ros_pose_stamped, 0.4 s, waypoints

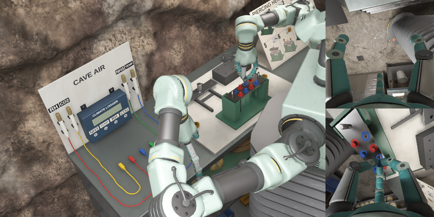R 365 -294 170, 0 0 -100, 17 -98 0, 6, tips 0 -11 146, 10 5 146, -9 5 146. L 324 300 347, 0 0 -100, 0 -100 0, 142, tips 0 82 147, 71 -41 147, -71 -41 147. Base. Camera -70 863 1159, 45 -59 -67, -86 -50 -14
right_pose: {position: {x: 0.3647, y: -0.2938, z: 0.1701}, orientation: {x: 0.996, y: 0.088, z: -0.001, w: 0.001}}
right_gripper: {position: 0.0062}
right_thumb: {thumb_x: 0.0000, thumb_y: -0.0114, thumb_z: 0.1456}
right_index: {index_x: 0.0097, index_y: 0.0054, index_z: 0.1456}
right_middle: {middle_x: -0.0095, middle_y: 0.0052, middle_z: 0.1457}
left_pose: {position: {x: 0.3241, y: 0.2996, z: 0.3466}, orientation: {x: -1.000, y: 0.000, z: 0.001, w: 0.000}}
left_gripper: {position: 0.1421}
left_thumb: {thumb_x: 0.0000, thumb_y: 0.0820, thumb_z: 0.1466}
left_index: {index_x: 0.0711, index_y: -0.0411, index_z: 0.1465}
left_middle: {middle_x: -0.0711, middle_y: -0.0410, middle_z: 0.1465}
base: {forward: 0.0000, left: 0.0000, turn_left: 0.000}

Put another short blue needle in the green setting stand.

right_pose: {position: {x: 0.3638, y: -0.2941, z: 0.1478}, orientation: {x: 0.996, y: 0.087, z: 0.000, w: 0.002}}
right_gripper: {position: 0.0000}
right_thumb: {thumb_x: 0.0000, thumb_y: 0.0002, thumb_z: 0.1395}
right_index: {index_x: -0.0033, index_y: -0.0037, index_z: 0.1376}
right_middle: {middle_x: 0.0046, middle_y: -0.0038, middle_z: 0.1367}
left_pose: {position: {x: 0.3239, y: 0.2999, z: 0.3460}, orientation: {x: -1.000, y: 0.000, z: 0.000, w: 0.000}}
base: {forward: 0.0000, left: -0.0003, turn_left: 0.000}
